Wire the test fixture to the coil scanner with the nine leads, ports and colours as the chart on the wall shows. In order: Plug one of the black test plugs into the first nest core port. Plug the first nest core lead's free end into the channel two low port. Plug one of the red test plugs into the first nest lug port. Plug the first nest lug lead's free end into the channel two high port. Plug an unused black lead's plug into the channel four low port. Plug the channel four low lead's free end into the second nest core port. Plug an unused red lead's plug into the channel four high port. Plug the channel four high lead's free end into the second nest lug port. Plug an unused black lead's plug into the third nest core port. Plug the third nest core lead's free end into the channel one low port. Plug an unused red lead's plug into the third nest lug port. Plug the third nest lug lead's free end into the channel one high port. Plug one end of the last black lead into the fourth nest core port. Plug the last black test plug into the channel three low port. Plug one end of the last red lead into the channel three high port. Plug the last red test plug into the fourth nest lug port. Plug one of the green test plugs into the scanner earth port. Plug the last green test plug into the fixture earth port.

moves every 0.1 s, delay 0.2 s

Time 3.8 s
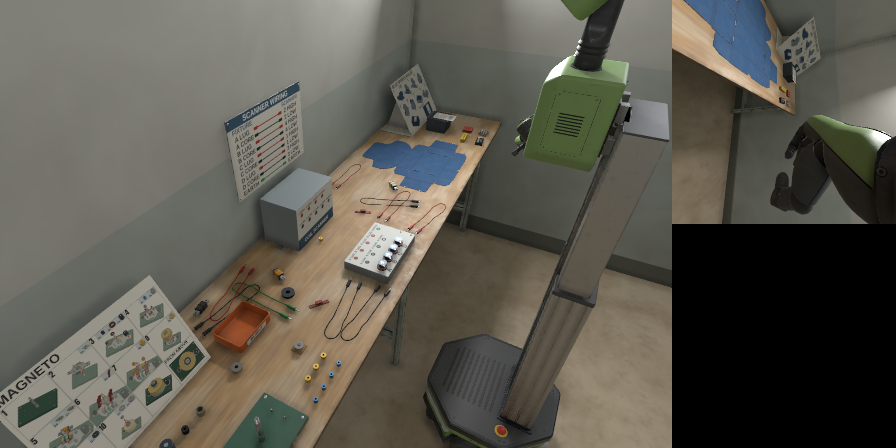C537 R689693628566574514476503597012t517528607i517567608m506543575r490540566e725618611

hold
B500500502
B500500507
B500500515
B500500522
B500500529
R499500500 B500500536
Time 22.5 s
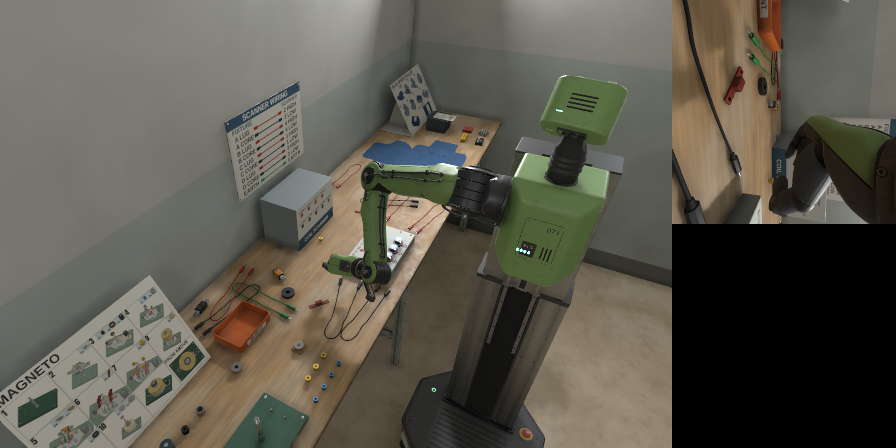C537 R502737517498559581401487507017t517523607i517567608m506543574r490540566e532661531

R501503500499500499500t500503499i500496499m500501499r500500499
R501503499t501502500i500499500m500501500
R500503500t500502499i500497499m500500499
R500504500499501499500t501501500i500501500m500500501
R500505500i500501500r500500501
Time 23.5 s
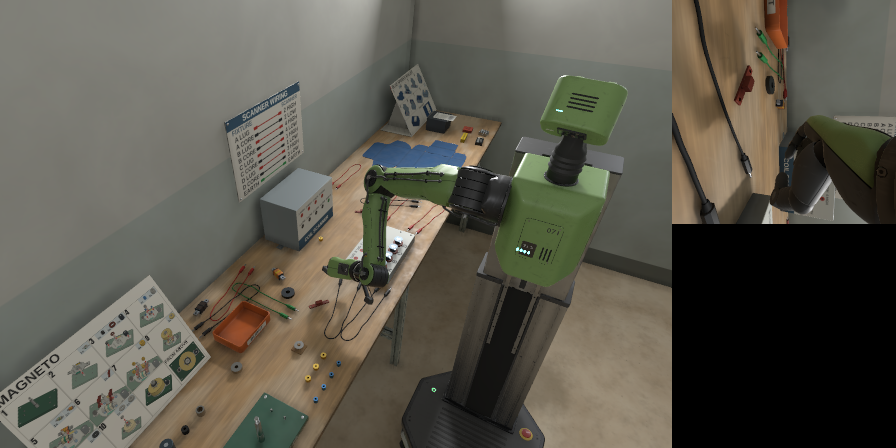C537 R502742517502561579401490510012t517527607i518566608m506543574r490540566e535665531

R500505499499501499500
hold
hold
hold
R502507500499500497500
R502515499498500495500
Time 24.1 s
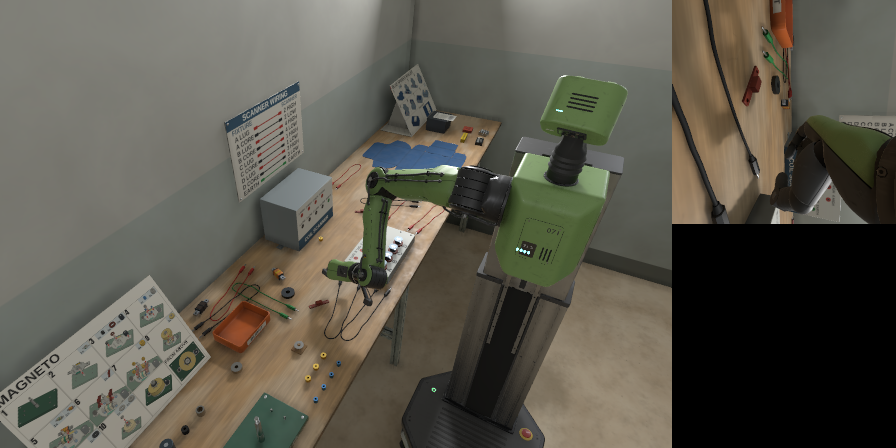C537 R502744517503563578401492511012t517527607i518566608m506543574r490540566e536666531

R502518498497500495500
R501517498495500497500
R501514499495500499500
R501510500496501499500
R501506500
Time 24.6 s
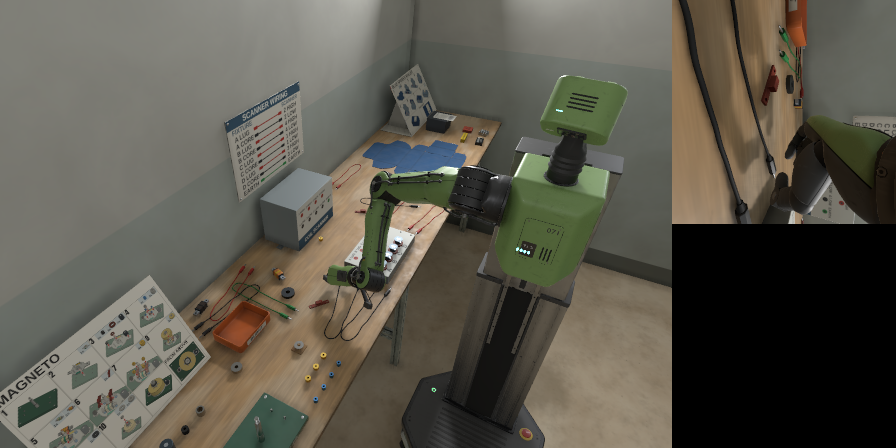C537 R502752516508566574401499511012t517527607i518566608m506543574r490540566e540671531

hold
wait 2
R500501500
R500503500499500500500
R500504500498500500500
R500504500498500500500
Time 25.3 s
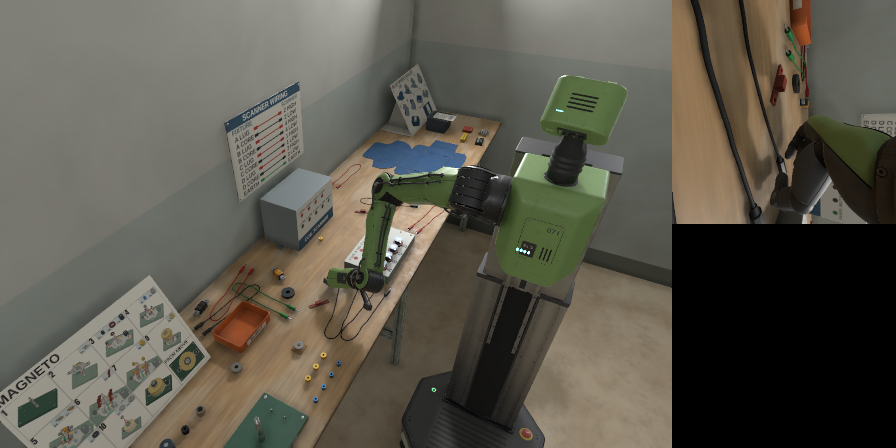C537 R503755516509568573401500512012t517527607i518566608m506543574r490540566e541672531

R500505500498501500500
R500505500
R500499500500500500500
R500499500
Rt501499500
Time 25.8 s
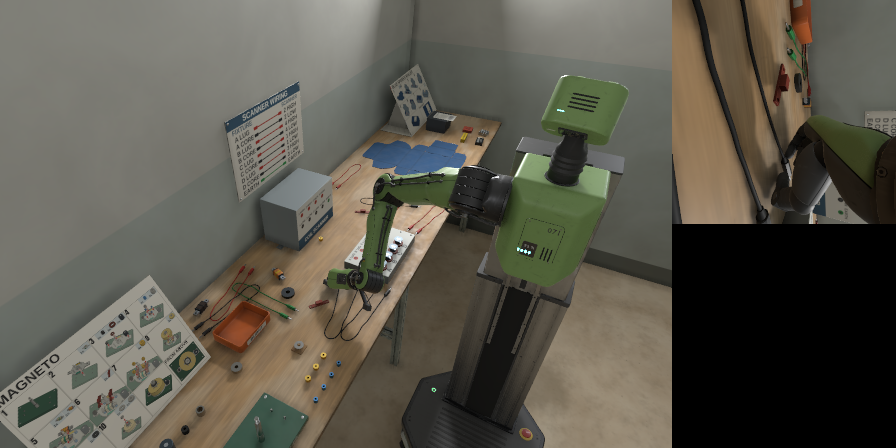C537 R503756516509570571401500513012t516528606i517567607m506544575r490540566e541672531

hold
hold
hold
Rt500505500i500495500
hold
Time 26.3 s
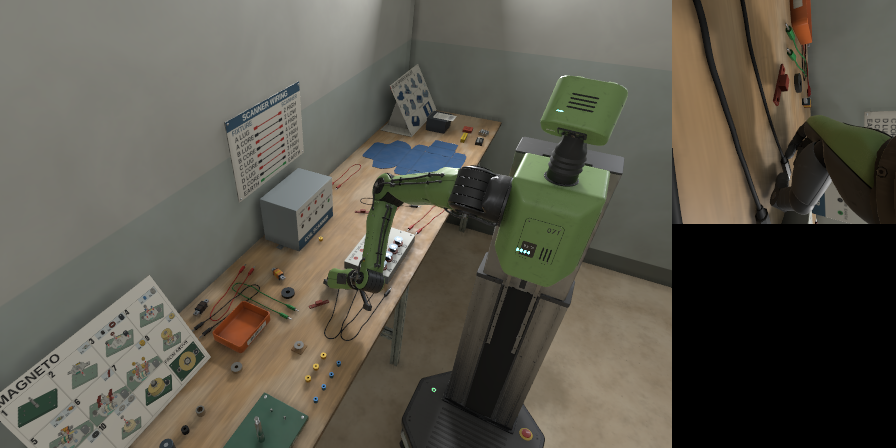C537 R503756516509570571401500512013t517527606i517567608m506544574r490540566e541672531

hold
Ri501495500
Rt500501500
Rt500501500i500495500
Rt500503500i500495500
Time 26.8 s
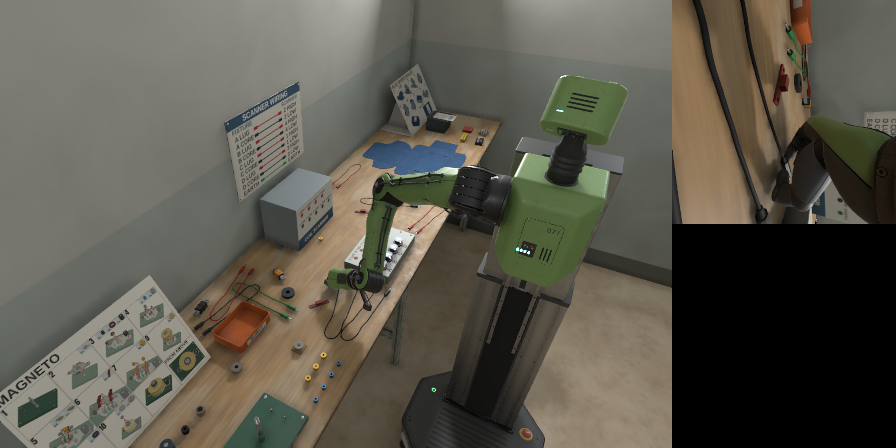C537 R503756516509570571401500512005t517532606i518562608m506543574r490540566e541672531

Rt500503500i500495500
Rt500503500i500495500
Rt501502498i501497498r500500499
Rt501509495i502490494m500500497r500500497
Rt502515490i503484489
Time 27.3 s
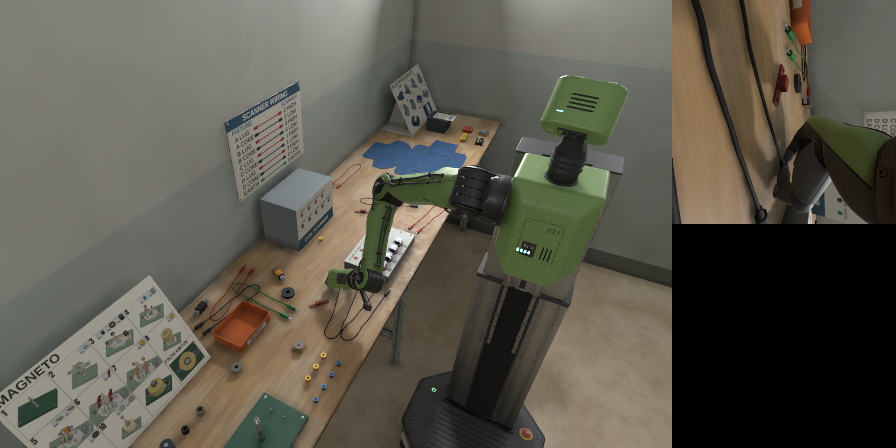C537 R503756516509570571401500512001t517534607i518558609m506543574r490540566e541672531

R498498500500499500500t503517490i504483489m500500497r500500497
R489487496499496504500t503518489i504482488m500500497r500500497
R477475491498491508500t502517491i503483490m500500497
R463479482493487508500t501513493i502487493m500500497r500500497
R454489473488484506500t501509495i502491495m500500497r500501497
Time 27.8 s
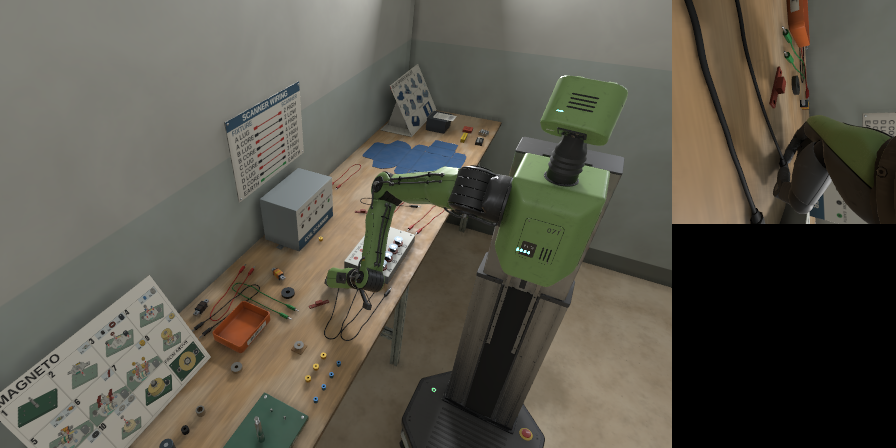C537 R499752515503571570400496508001t518535606i518557608m506544570r490540562e535665531

R455498467484484503500m500500497
R463505463482485498500t502510495i498490493m500500497r500501497
R471508462481486495500t502512493i501488492m500500497
R478508462481487492500t502514492i502486491r500501498
R484508462482488490500t502517490i503485490m500501498
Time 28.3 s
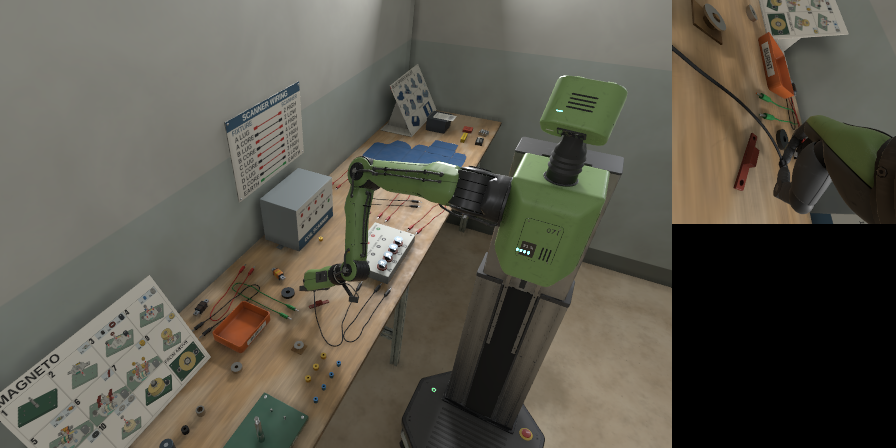C537 R477751497482587547402490482000t518535606i519557608m506544565r490541558e519650522

R488507461482489488500t503518489i504484489r500501499
R494505463482490487500t503519488i504483487r500501499
R501504467483490486500t503520488i504481487
R509504473484491484500
R514503477484493483500
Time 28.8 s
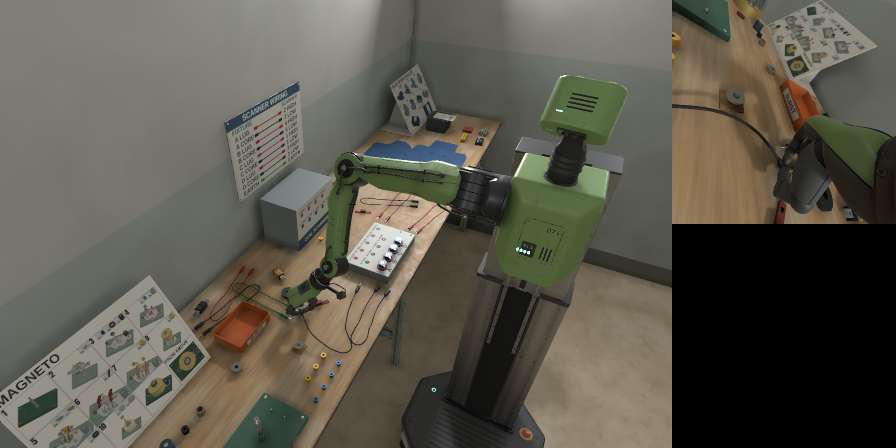C537 R471755476496599513407501463001t518535607i519556608m506545563r490543556e512644514

R518501481485494482500t502515491i503487492
R520498484486494482500t499499502i500500503m500499511r500497510
R513498491491496489500t499501502
Rt499503501r500498509
Rt501506497i501494497m500501502r500500502
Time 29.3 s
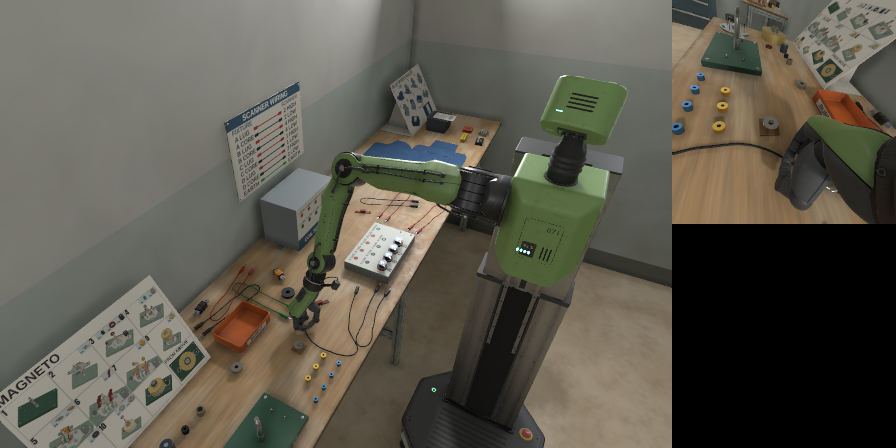C537 R481755464528595488416518449000t518540606i520551607m506543568r490541560e511643513

Rt502512492i502488492m500500498r500501498
R499498500499499497500t501508494i501492494
R499495499498497494500t500499498i499504498m500499500r500500499
R498491498496495491500t500489501i498515500m500500502r500499502
R499486497495493488500t500486501i497517501
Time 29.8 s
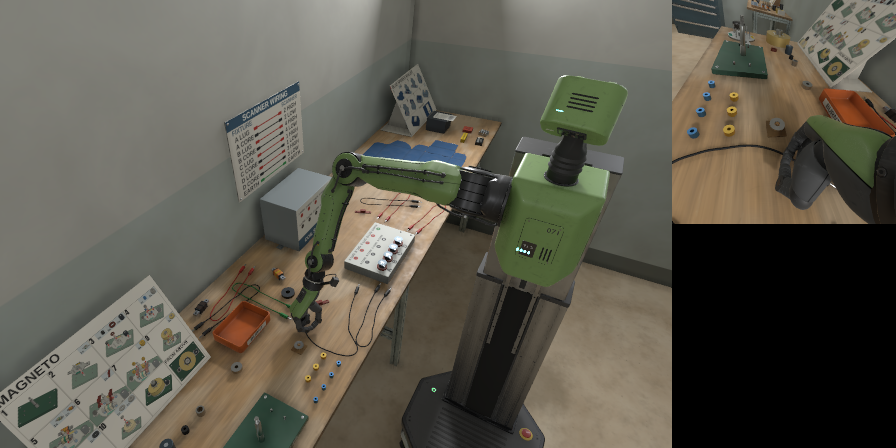C537 R481754464531594486417520448000t518541606i520550607m506543572r490541563e510642512

R503481492493491487500r500500502
R507477485491489488500m500500501
R512475477489488490500
R516475471488488493500
R519474468487487495500i500499500
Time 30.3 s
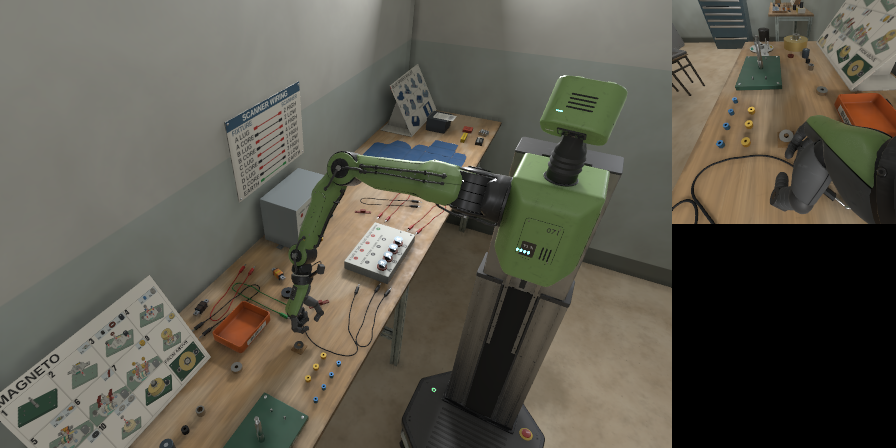C537 R483745459553583482433528432013t517527606i518568608m506543574r490540566e507639507

R521473469486487495500
R522473471486487496500
R521472474487487496500
R521471476487486497500t500501500
R521470478487486497500
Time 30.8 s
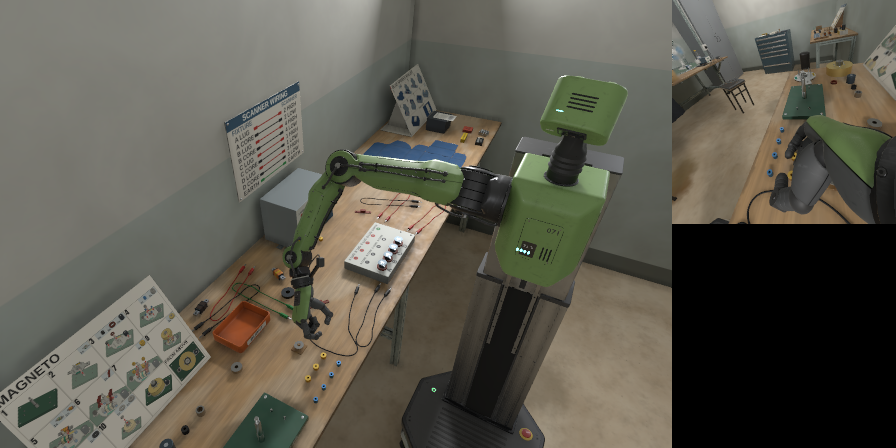C537 R495730442566572478454515412013t518527606i518567608m506543574r490540566e506638506

R522470481486487497500
R522469483486487497500
R521469486487486497500
R520469488487487498500
R519472490487488498500
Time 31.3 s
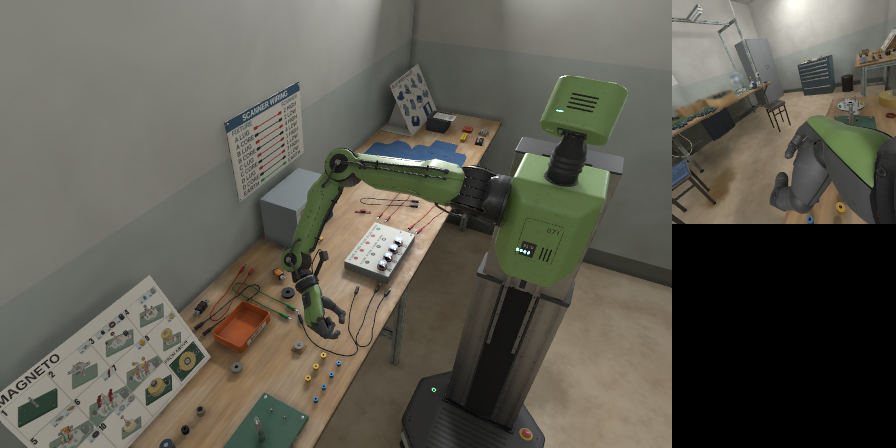C537 R507713431575563480479493402013t518528607i518567608m506543574r490540566e506636505

R517475493489489498500
R513479496491491498500
R510484498493493499500
R506491499496496499500
R502496499
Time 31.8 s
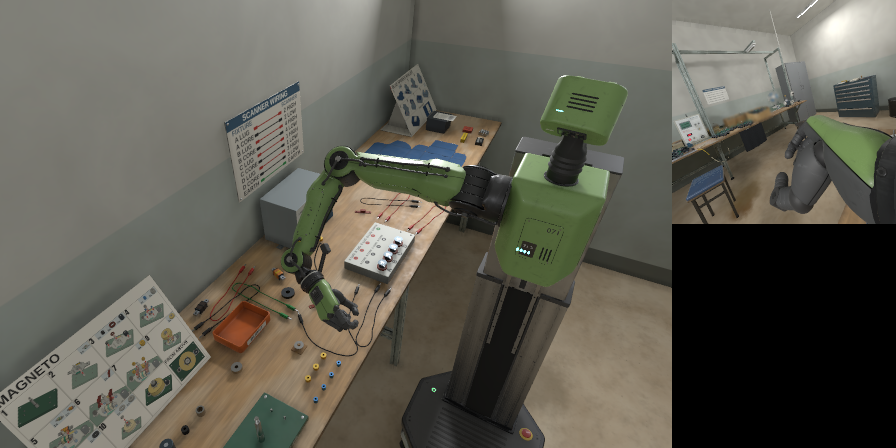C537 R516700427581557484499473404013t518528607i518567608m506543574r490540566e506636504

R501499500
hold
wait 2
B500500502
B500500509
B500500517
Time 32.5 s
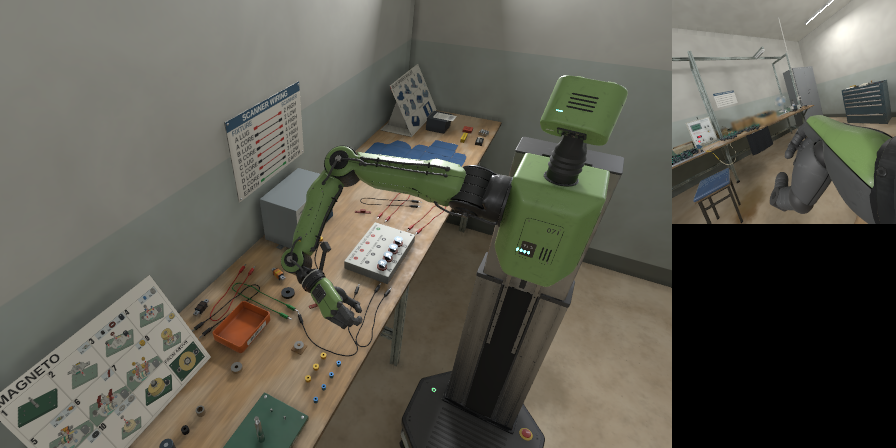C537 R517698427581556484501471404013t518528607i518567608m506543574r490540566e506636504

B500500517
B501500508
B507500501
B516500499
B526500499
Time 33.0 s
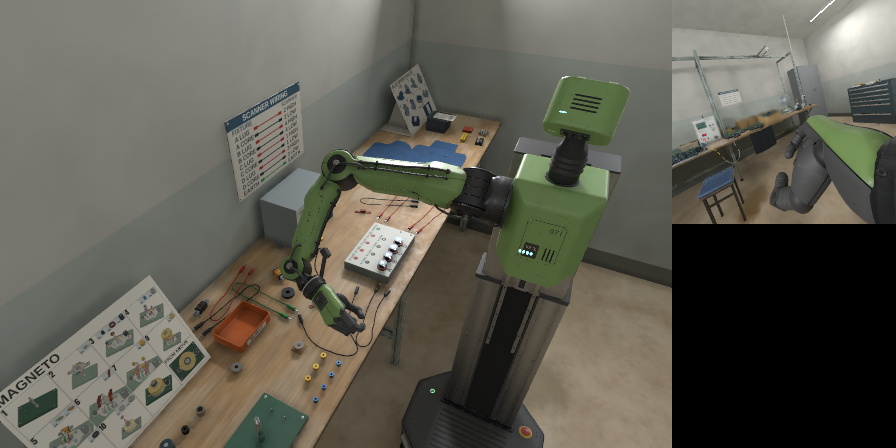C537 R518698422582556488505471404013t518528607i518567608m506543574r490540566e504636498

B536500500
B544500501
B551500501
B557500501
B562500501
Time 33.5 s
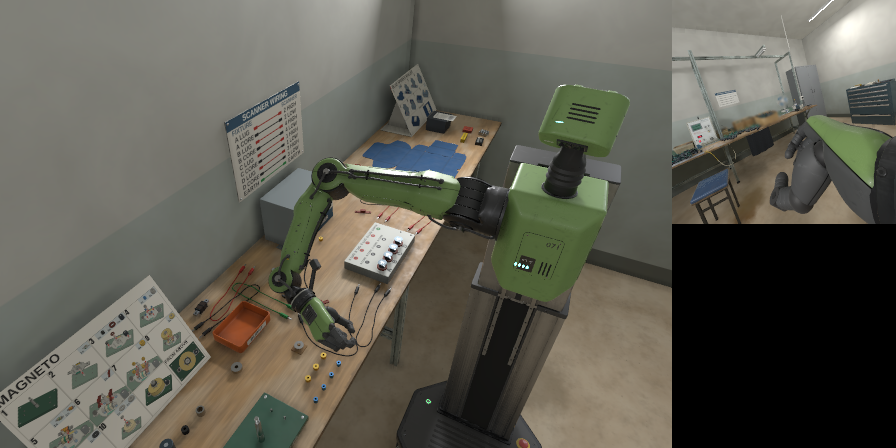C537 R510698406582556487505471404013t518528607i518567608m506543574r490540566e494636480

B565500501
B568500501
B568500501
B568500501
B566500501
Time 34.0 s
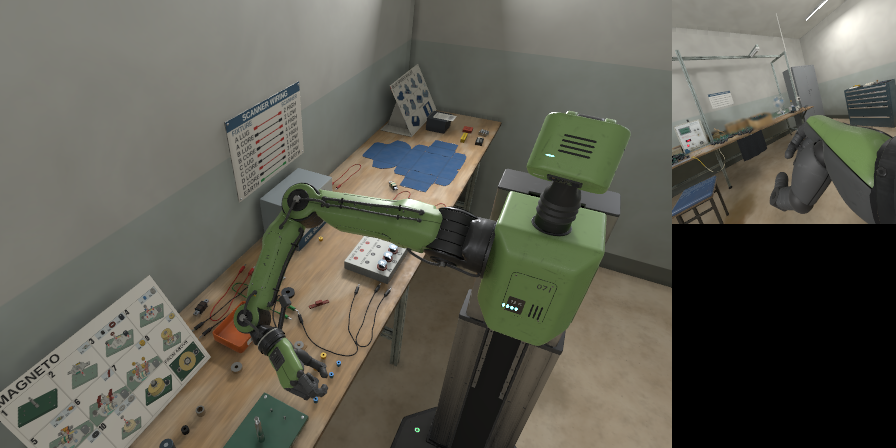C537 R494698375582556488505471404013t518528607i518567608m506543574r490540566e478636448

B563500501
B557500500
B552500500
B545500500
B537500501
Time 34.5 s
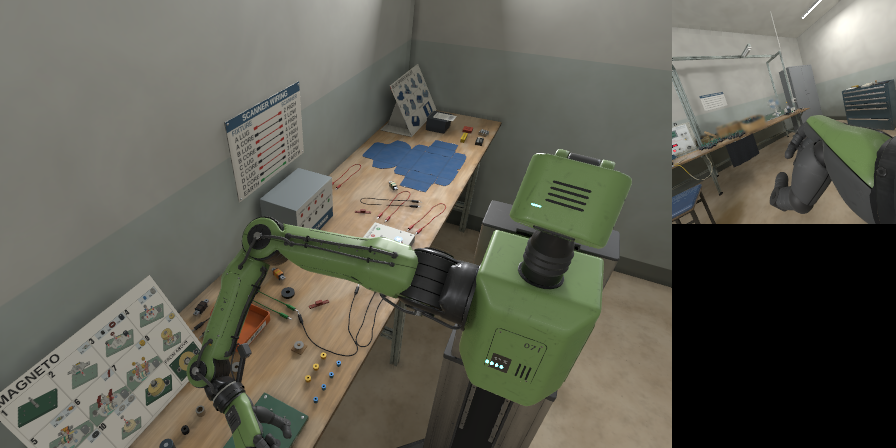C537 R478698344582556488505472404013t518528607i518567608m506543574r490540566e462636418

B528500501
B519500500
B509500500
B502500497
B499500490
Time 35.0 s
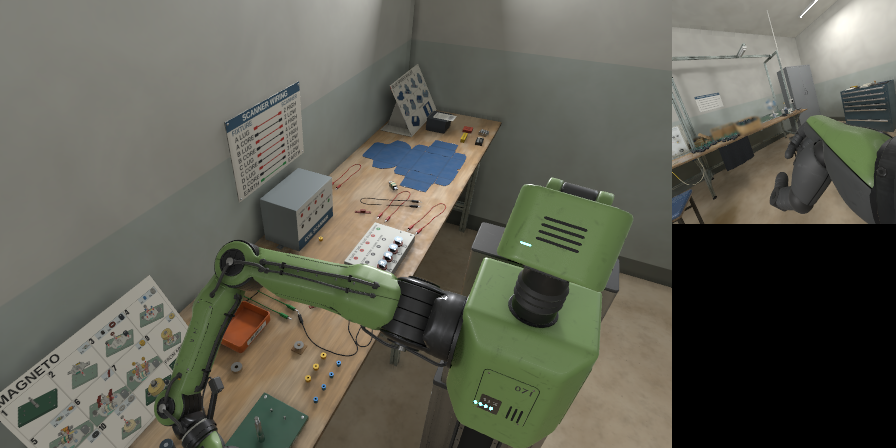C537 R471698329582556488506472404013t518528607i518567608m506543574r490540566e456636406

B499500481
B500500473
B500500465
R499500500 B500500458
R500500501 B500500450
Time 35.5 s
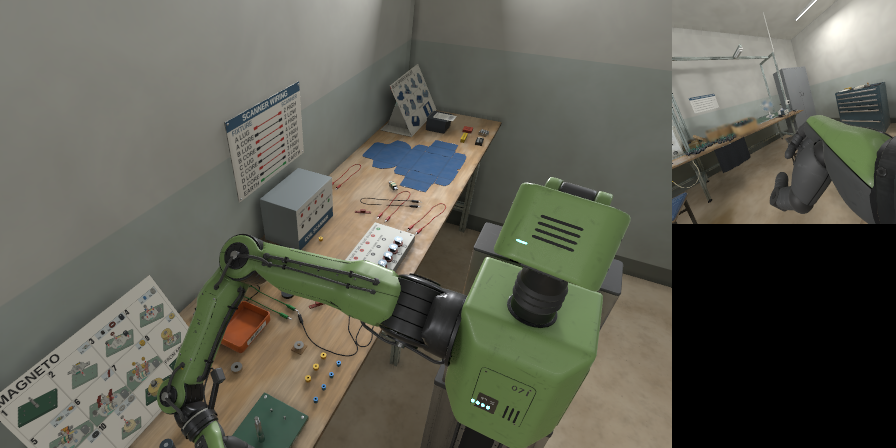C537 R469698336581556483500471404013t518528607i518567608m506543574r490540566e459636415

B500500444
B500500438
B500500433
B500500428
B500500424
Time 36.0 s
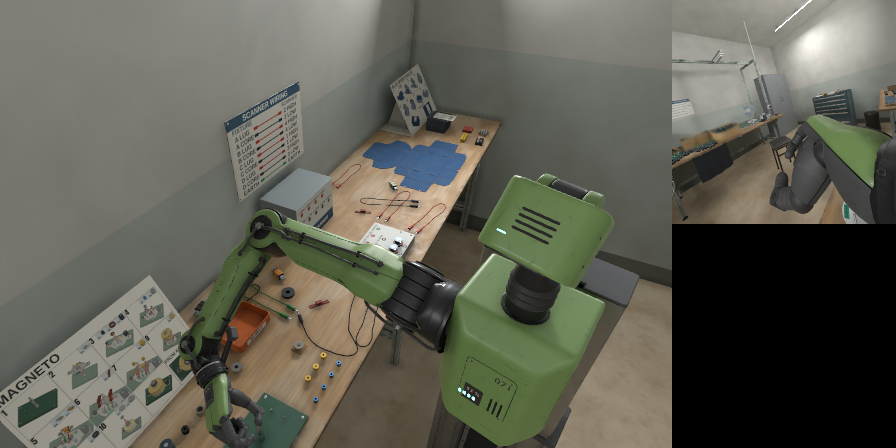C537 R464698361576556466480471406013t518528607i518567608m506543574r490540566e472636441

R500500501 B500500421
B500500420
B500500419
B500500418
B500500418
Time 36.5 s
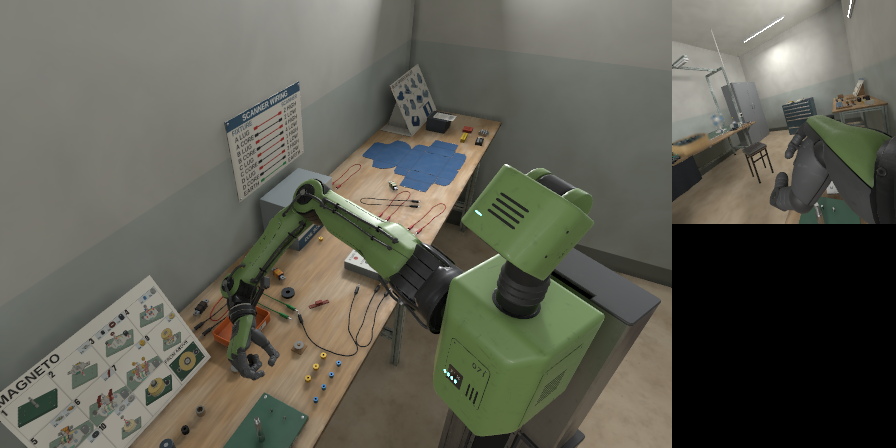C537 R466698396563556446453471416013t518528607i518567608m506543574r490540566e498636470

B500500420
B500500422
B500500425
B500500429
B500500435
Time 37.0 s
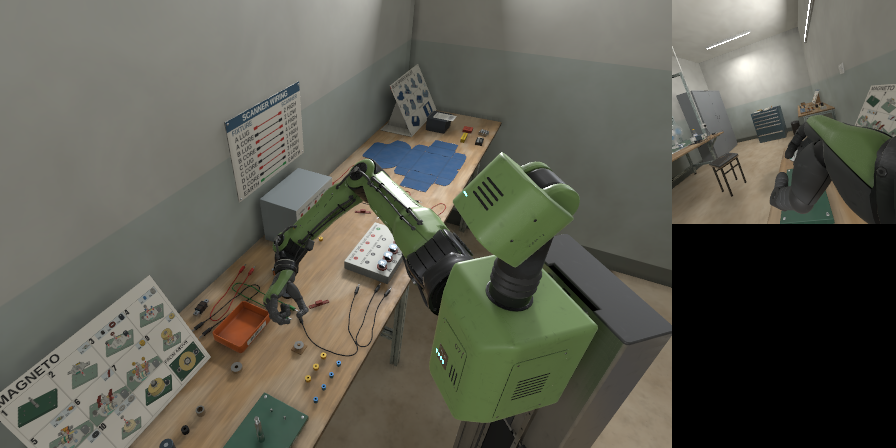C537 R479698429543556429430471434013t518528607i518567608m506543574r490540566e532636490

B500500440
R500499499 B500500446
B500500453
B500500461
R500500499 B500500469
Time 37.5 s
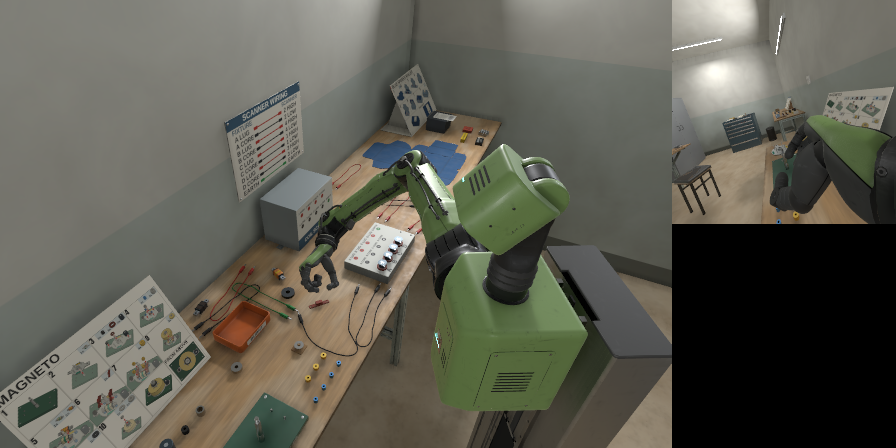C537 R495698451526556421417471452013t518528607i518567608m506543574r490540566e559636498

R499500498 B500500476
B500500485
B500500493
hold
hold
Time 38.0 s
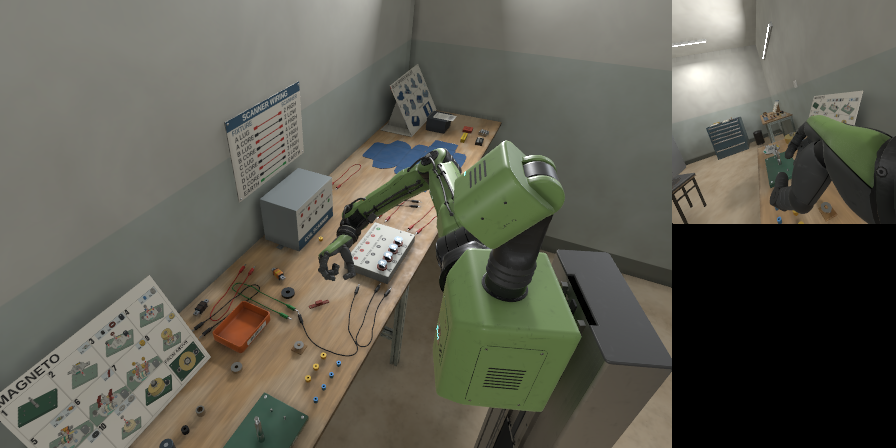C537 R503698458518556419413471460013t518528607i518567608m506543574r490540566e569636499

R496503500502502504500
R492507501504504508500
R488510502506507511500
R485512502508508513500
R484513503509509514500
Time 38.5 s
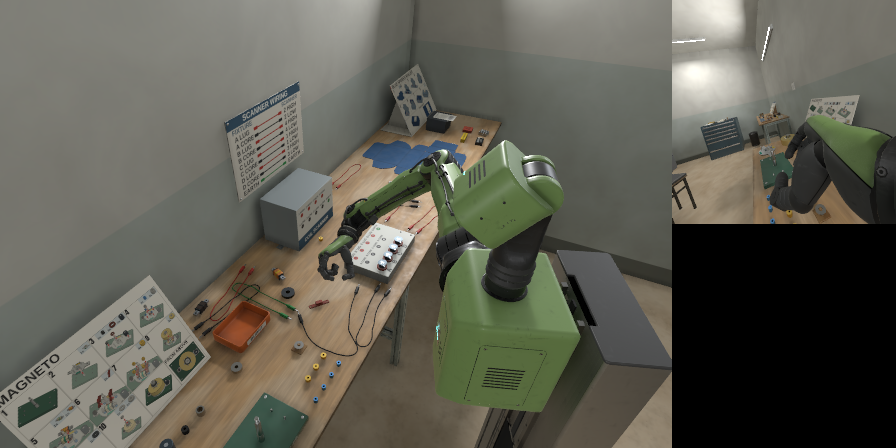C537 R500700459510560421414466463013t518528607i518567608m506543574r490540566e571638499

R483513503510509514500
R483512504510509514500
R483512505511509513500
R483512506511509512500
R483511507512510512500
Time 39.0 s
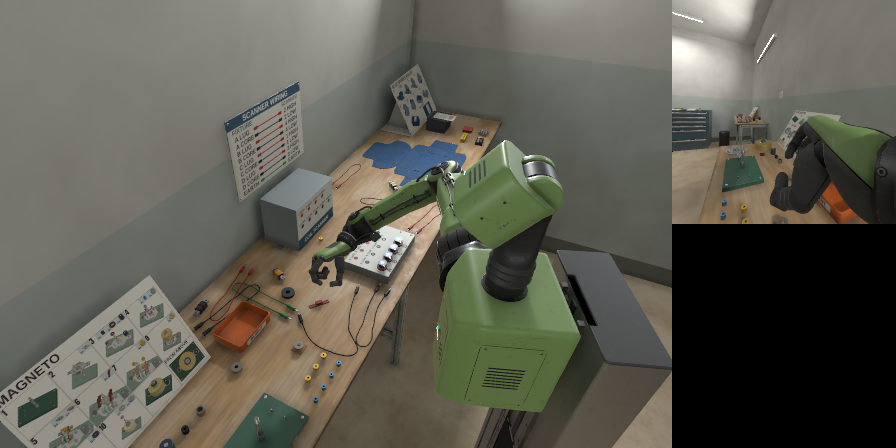C537 R490707461481572433419450469013t518528607i518567608m506543574r490540566e577647498

R483511507512510511500
R484511507512510510500
R484510508513510510500
R485510509514510509500
R485510509514510507500
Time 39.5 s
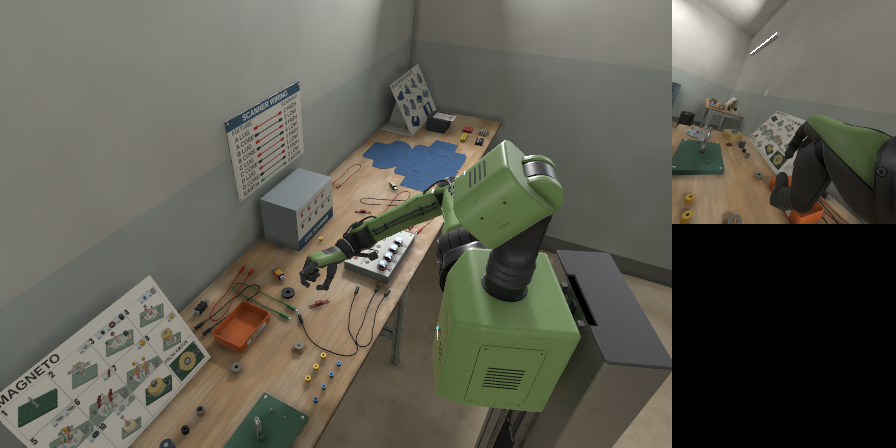C537 R480714466455578456425440471013t518528607i518567608m506543574r490540566e582657495

R486510509515511506500
R487510509515511506500
R488509509515511505500
R489509509516511503500
R490509508516510501500
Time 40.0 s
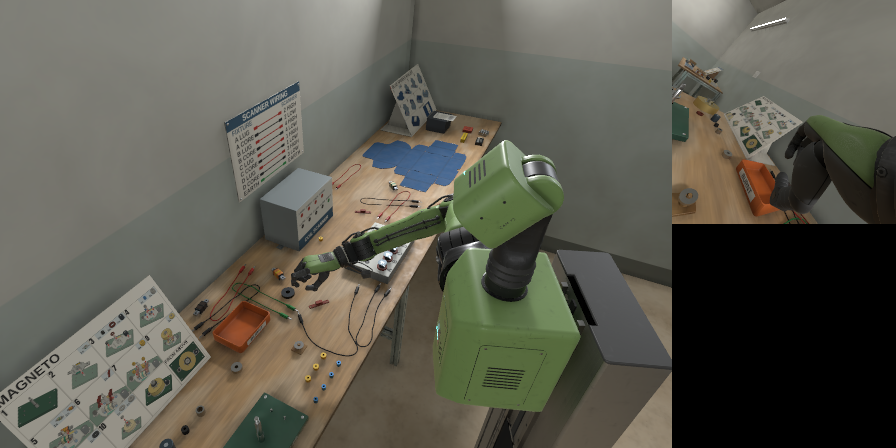C537 R472719472439578488428439469013t518528606i518567608m506543574r490540566e585669489

R492510508516510500500
R493510507516510499500
R495509506516510497500
R496509505516510496500
R498510503515509494500
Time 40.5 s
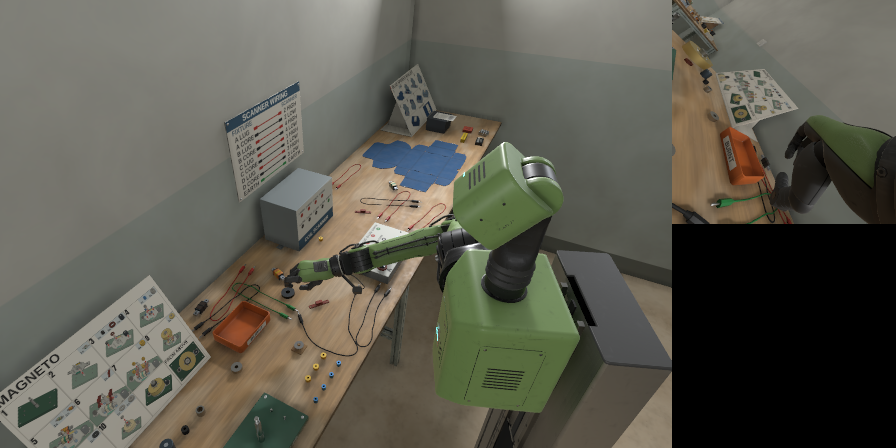C537 R468724478440576524422448466013t518528606i518567608m506543574r490540566e585682482

R500510500515508492500
R502510498515507490500
R503509496514506488500
R504510493512504487500
R505513490510502486500
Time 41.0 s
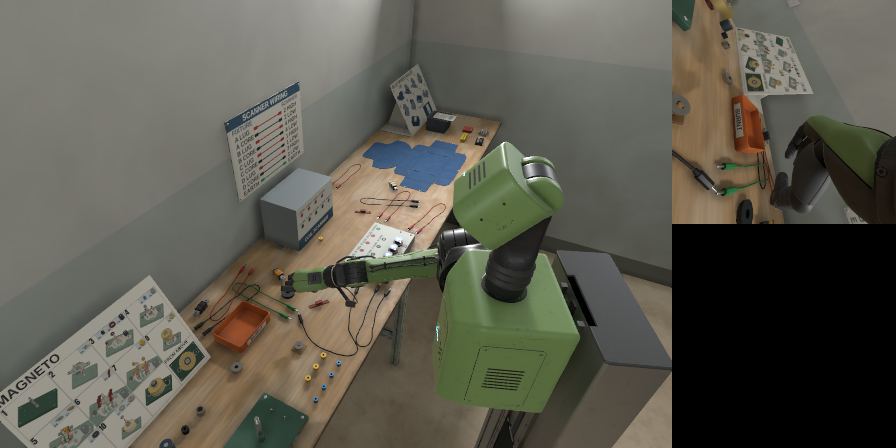C537 R468730480456572553410471466012t518528606i518567608m506543574r490540566e583696470

R505520490508501486500
R504525491505499488500
R503526493503498492500
R502522496501498496500
R501513498
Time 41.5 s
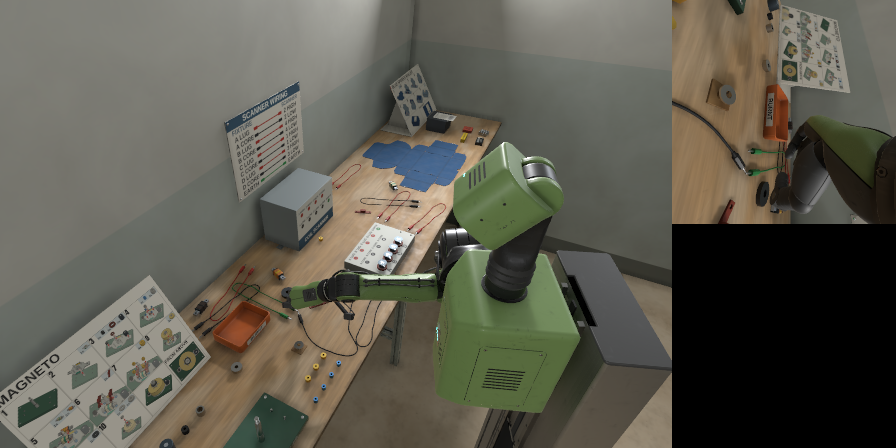C537 R471740476474571566406498466012t518528606i518567608m506543574r490540566e578706457

R501505499499500499500
hold
hold
R499511499
R498523498498499500500
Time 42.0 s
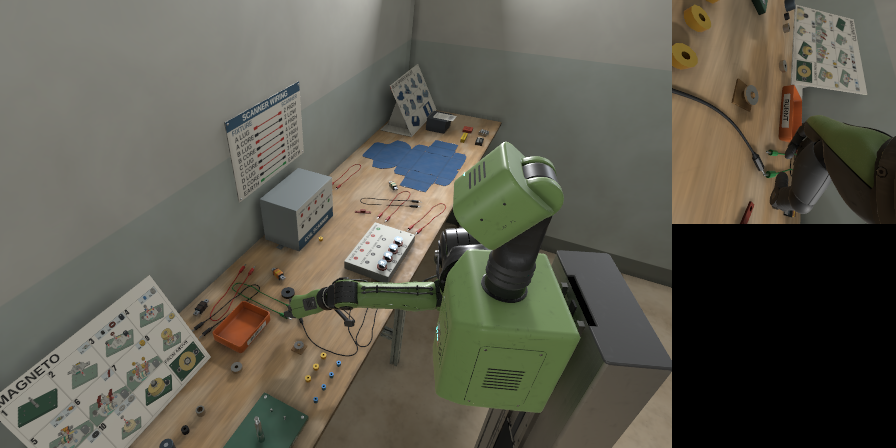C537 R472745475476571566406500465012t518528606i518567608m506543574r490540566e578707455

R498524498
R499518499
R500510499499500500500
hold
R500500500
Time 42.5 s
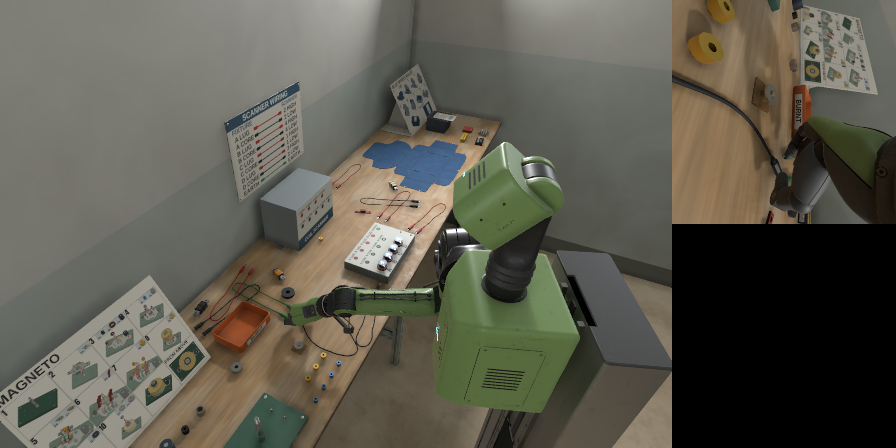C537 R471754475475573564407500464012t518528606i518567608m506543574r490540566e577710451

hold
hold
R500502500
R500504500
R500505500
R500505500
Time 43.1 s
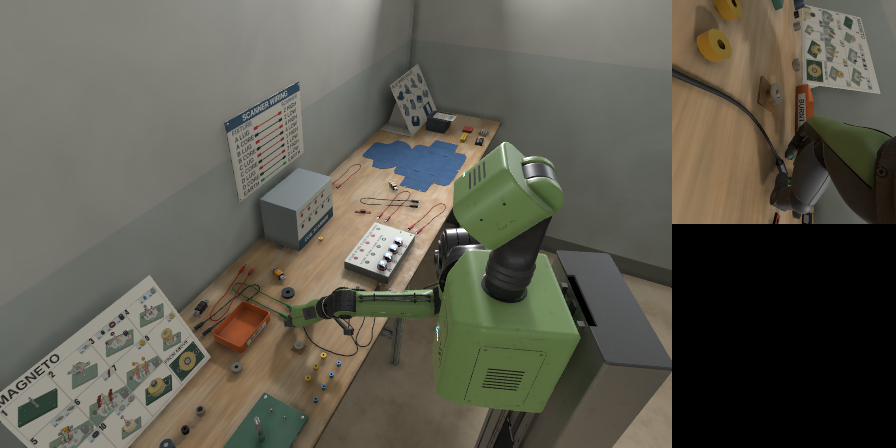C537 R471755475475573563407500464012t518528606i518567608m506543574r490540566e577710451

R500505499
R500505499
R500500500500500500500t501500500
hold
hold
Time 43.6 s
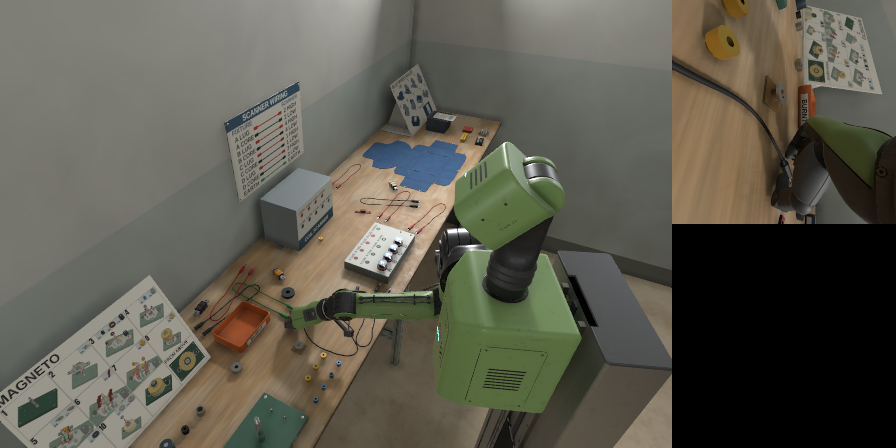C537 R471757474475573563407499464013t517527606i517567607m506543574r490540566e577710450

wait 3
Rt501502501i500498501
Rt500505500i500495500
hold
Ri501495500
Ri501495500
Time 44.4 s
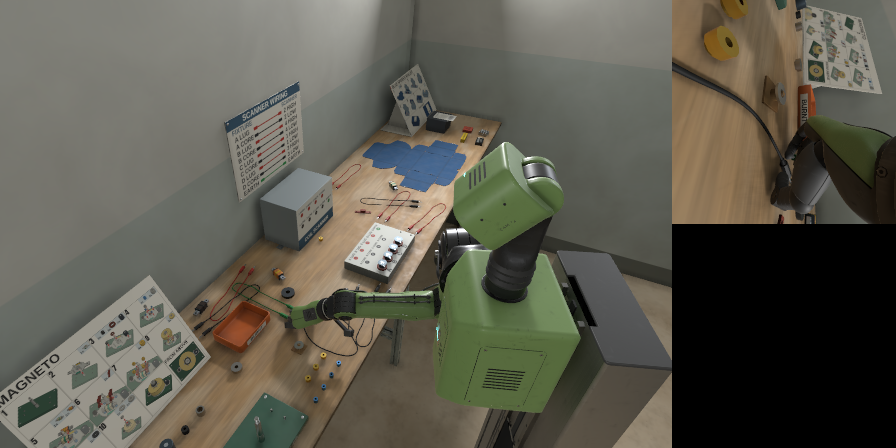C537 R471756474475573563407499464008t517530606i518564608m506543574r490540566e577710450

Ri501495500
Rt500502500i500495500
Rt500503500i500495500
Rt500503500i500495500
Rt501502498i501497498
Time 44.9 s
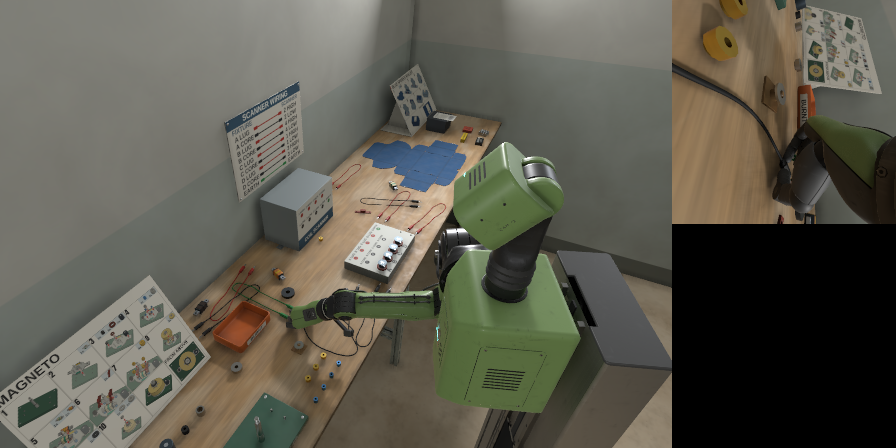C537 R471756474475573563407499464002t517533606i518558608m506543574r490540566e577710450

Rt502509495i502491494m500500497r500500497
Rt503516490i504485489
R501499501t502518490i503484489m500500497r500500497
R499488502499501503500t502519489i504482489m500500497r500500497
R496477503497502507500t502517490i504484490m500500497
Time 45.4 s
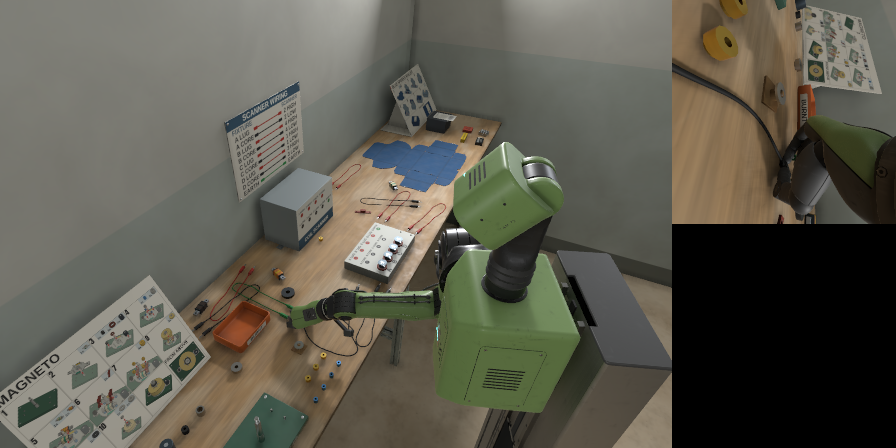C537 R471756474475573563407499464001t518534606i519557607m506543572r490540563e577710450

R495477504494503510500t501513493i502488493m500500497r500500497
R494483505491503513500t501509495i502491495m500500497r500501497
R494489506488502514500m500500497
R494493506487501514500m500500497r500501497
R495494505487500514500m500500497
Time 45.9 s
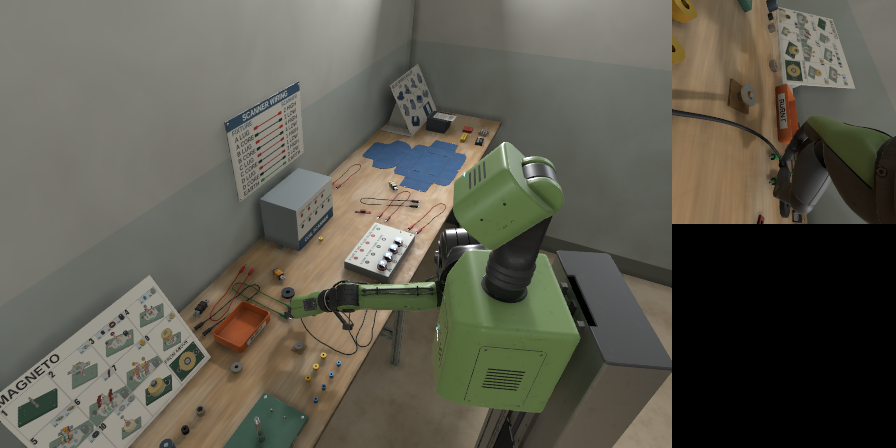C537 R468747476465575556407480469001t517534606i519556608m506543567r490541559e580705458

R497494504487499513500
R498493503486498512500m500501498r500501499
R499492502486497512500
R500491502485496511500
R501490502485496510500
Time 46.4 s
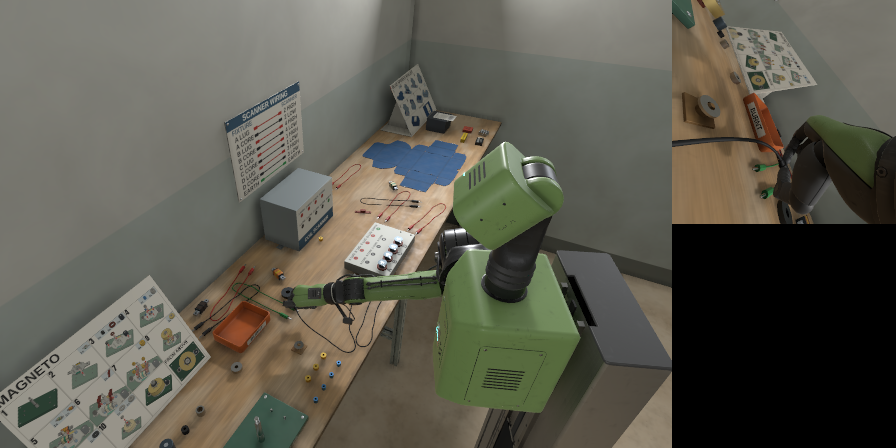C537 R466744478446576535416451477001t517534606i519557608m506544563r490542556e583700465

R502489503485495509500
R503487503485493509500
R504485503485492509500
R505485502485492508500
R507485502485491506500
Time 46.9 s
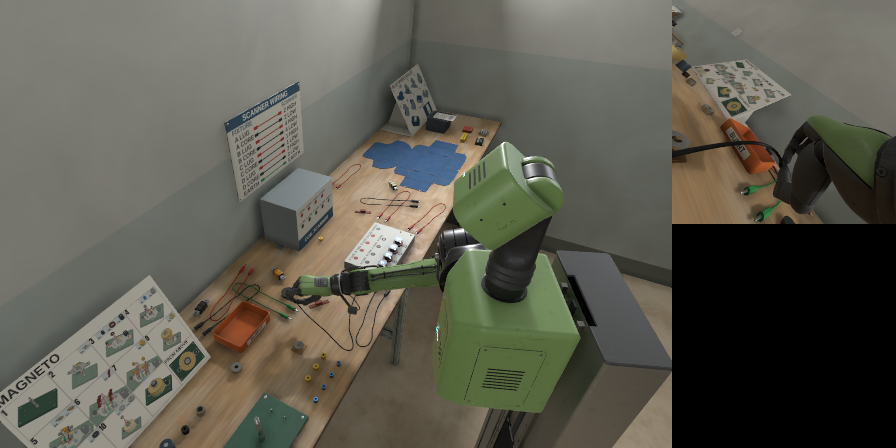C537 R466737478430571507428432486001t517534606i519557608m506544563r490543556e584694472

R509484502485491505500
R510482503485490505500
R510481503486489504500
R511480503486489504500
R511478504486488503500m500501500r500501499
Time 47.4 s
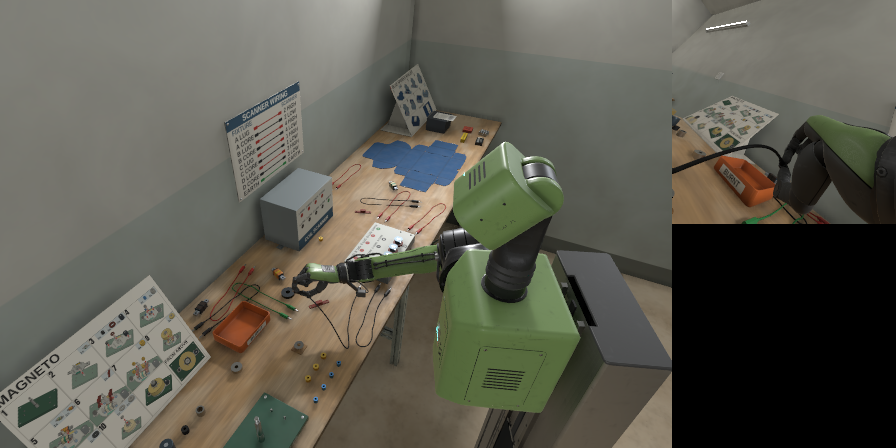C537 R471727478425561475438422496001t517534606i519557608m506544563r490543556e584687478

R512476505486488502500t501510495i501490494
R513475506486487501500t501509496i501491495
R514474506486487501500t502511494i502490493
R514473507487487500500t502513493i503488492
R514472507487487499500t502515492i503486491
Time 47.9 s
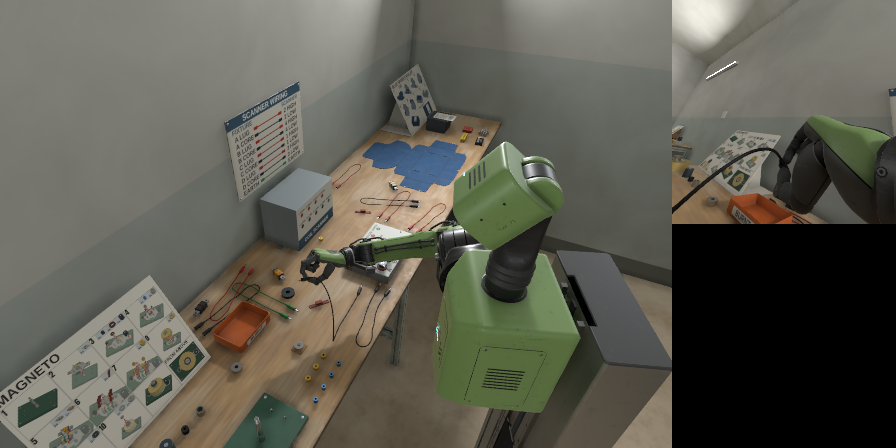C537 R477714480433547443441420503002t517534607i518557608m506545563r490543555e581680484

R515470508487486499500t502517490i503485490
R515469509488486498500t502519489i504483489
R515467510488486498500t503519488i504482488
R515464511489485498500
R514461511490485497500
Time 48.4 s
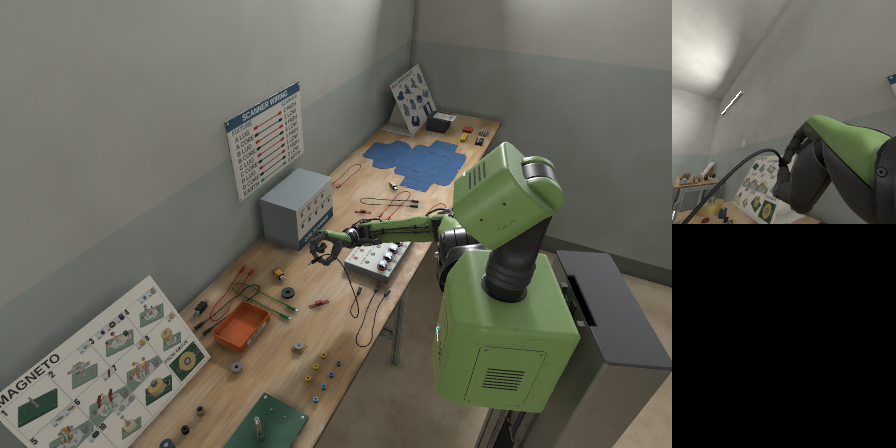C537 R486698484452533419437422506002t517534607i519556608m506545563r490543555e577673489

R514458512490484497500
R515455512491484498500
R515452512494484499500
R514450512497485500500
R513450512499487501500
